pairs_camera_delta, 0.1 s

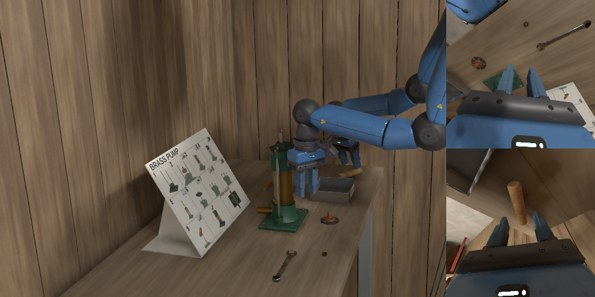R 473 54 2074, 34 83 43, -56 -19 81, 52. L 229 117 1553, 3 95 30, -86 18 -47, 30. Base. Camera 1497, -6 -96 -27

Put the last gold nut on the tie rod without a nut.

R: position x=+0 y=+0 z=+0 | L: position x=+16 y=+38 z=-15 rotation rx=-1.4 ry=-23.2 rz=-7.8 | base forward=+0 left=+0 turn_left=+0.0
